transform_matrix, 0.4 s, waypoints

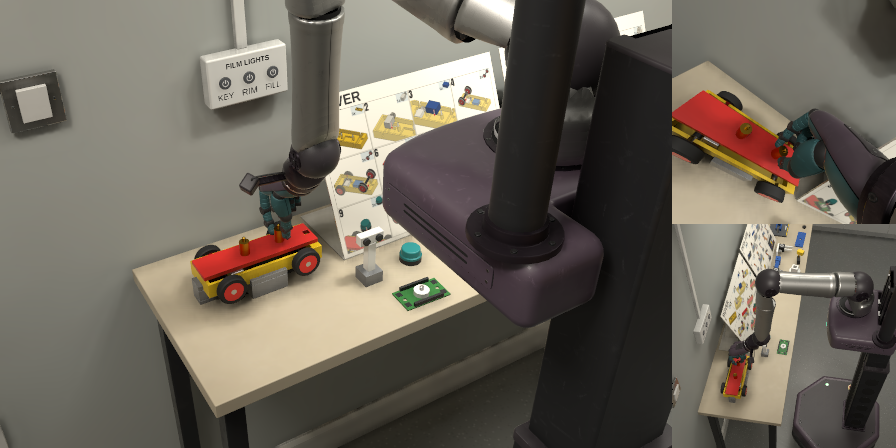R 539 114 91, 0 0 -100, 100 0 0, 2, tips 7 35 124, 22 58 125, 7 45 70, -10 42 62, -22 41 55. Base. Camera -474 589 884, 71 -41 -57, -51 -86 -1
matrix: -0.003 1.000 -0.003 0.539 1.000 0.003 0.001 0.114 0.001 -0.003 -1.000 0.091; gripper: 0.002; thumb: 0.007 0.035 0.124; index: 0.022 0.058 0.125; middle: 0.007 0.045 0.070; ring: -0.010 0.042 0.062; little: -0.022 0.041 0.055
base: 0.000 0.000 0.000

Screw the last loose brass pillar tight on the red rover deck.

matrix: 0.003 1.000 -0.006 0.539 1.000 -0.003 0.002 0.114 0.002 -0.006 -1.000 0.090; gripper: 0.000; thumb: 0.019 0.045 0.121; index: 0.018 0.050 0.122; middle: 0.007 0.045 0.069; ring: -0.010 0.042 0.061; little: -0.021 0.041 0.055
